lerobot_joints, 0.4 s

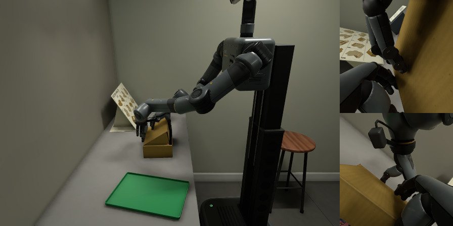R joints 19 32 -62 109 -9 -75 75, 494 -48 940, 8 -1 -100, 100 -3 8, 87, tips 17 -4 124, 28 98 125, 6 99 125, -17 99 121. L joints 50 20 -62 64 77 -46 -49, 606 -33 887, 12 2 -99, -8 100 1, 46, tips 16 -15 124, 26 -78 125, 6 -78 125, -15 -79 121. Torso joints 816. Base. Camera 490 1115 1462, -4 -94 -35, -100 5 -2
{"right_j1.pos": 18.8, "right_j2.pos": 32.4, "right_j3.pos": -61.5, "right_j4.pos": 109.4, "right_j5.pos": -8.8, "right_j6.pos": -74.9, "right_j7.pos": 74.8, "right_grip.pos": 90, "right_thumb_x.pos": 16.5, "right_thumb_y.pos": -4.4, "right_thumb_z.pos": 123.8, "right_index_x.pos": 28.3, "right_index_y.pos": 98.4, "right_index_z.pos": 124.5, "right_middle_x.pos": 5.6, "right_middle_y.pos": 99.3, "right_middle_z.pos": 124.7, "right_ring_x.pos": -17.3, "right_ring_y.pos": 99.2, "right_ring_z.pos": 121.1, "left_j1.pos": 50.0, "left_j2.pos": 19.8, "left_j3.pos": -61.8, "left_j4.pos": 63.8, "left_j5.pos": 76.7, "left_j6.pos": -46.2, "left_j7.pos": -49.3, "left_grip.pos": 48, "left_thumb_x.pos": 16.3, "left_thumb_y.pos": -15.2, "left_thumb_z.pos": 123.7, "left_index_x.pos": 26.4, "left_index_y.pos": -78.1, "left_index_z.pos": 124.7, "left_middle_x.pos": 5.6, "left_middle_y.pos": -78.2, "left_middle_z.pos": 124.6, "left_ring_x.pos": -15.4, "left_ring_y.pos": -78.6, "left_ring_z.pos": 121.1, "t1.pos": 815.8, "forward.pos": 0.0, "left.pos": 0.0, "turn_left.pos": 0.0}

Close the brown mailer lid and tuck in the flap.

{"right_j1.pos": 15.1, "right_j2.pos": 32.5, "right_j3.pos": -64.6, "right_j4.pos": 106.9, "right_j5.pos": -20.0, "right_j6.pos": -70.5, "right_j7.pos": 81.0, "right_grip.pos": 75, "right_thumb_x.pos": 17.4, "right_thumb_y.pos": 0.3, "right_thumb_z.pos": 124.7, "right_index_x.pos": 28.5, "right_index_y.pos": 98.4, "right_index_z.pos": 124.5, "right_middle_x.pos": 5.6, "right_middle_y.pos": 100.0, "right_middle_z.pos": 124.4, "right_ring_x.pos": -17.3, "right_ring_y.pos": 99.3, "right_ring_z.pos": 121.1, "left_j1.pos": 50.1, "left_j2.pos": 19.8, "left_j3.pos": -61.8, "left_j4.pos": 63.7, "left_j5.pos": 76.9, "left_j6.pos": -46.3, "left_j7.pos": -49.6, "left_grip.pos": 49, "left_thumb_x.pos": 16.2, "left_thumb_y.pos": -15.3, "left_thumb_z.pos": 123.7, "left_index_x.pos": 26.4, "left_index_y.pos": -78.4, "left_index_z.pos": 124.5, "left_middle_x.pos": 5.6, "left_middle_y.pos": -78.1, "left_middle_z.pos": 124.5, "left_ring_x.pos": -15.4, "left_ring_y.pos": -78.6, "left_ring_z.pos": 121.2, "t1.pos": 815.8, "forward.pos": -0.1, "left.pos": 0.0, "turn_left.pos": 0.0}
